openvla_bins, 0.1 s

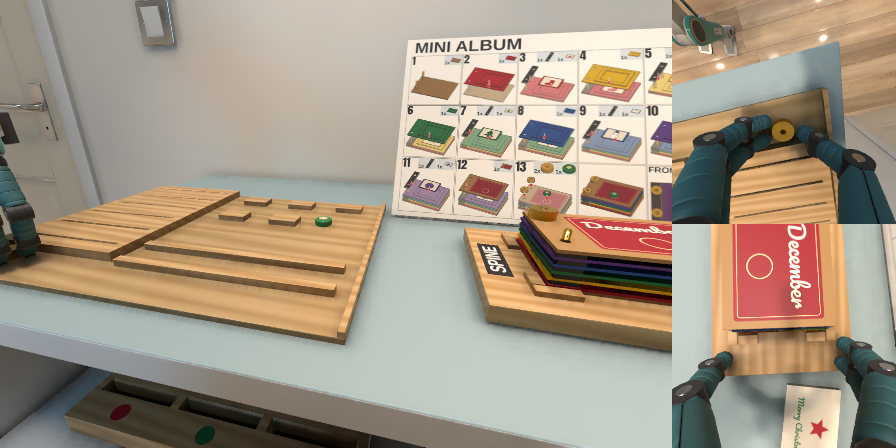R 354 37 252, -35 82 45, 26 -37 89, 114, tips 0 -66 145, 12 65 147, -12 65 146. L -360 21 331, 0 93 37, -86 -19 47, 28, tips 0 23 146, 12 -22 146, -12 -22 146. Base. Head 30 21. Camera 1020, 0 -93 -36

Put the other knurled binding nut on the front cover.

128 128 128 128 128 128 228 128 128 128 128 128 128 128 128 128 128 128 128 128 128 128 41 128 126 128 128 129 128 128 130 128 128 128 128 128 128
